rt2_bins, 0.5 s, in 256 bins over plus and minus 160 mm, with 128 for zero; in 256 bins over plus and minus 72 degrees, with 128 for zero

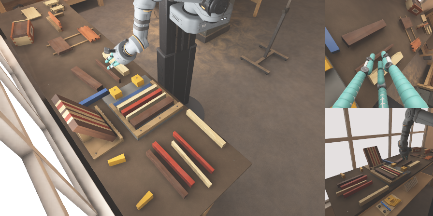R -20 -491 99, -62 -36 -70, -62 -34 71, 26. Base. Camera 916 -710 863, -54 32 -78, 51 86 0

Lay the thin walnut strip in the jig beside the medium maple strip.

0 90 122 107 128 128 103 204 128 128 128
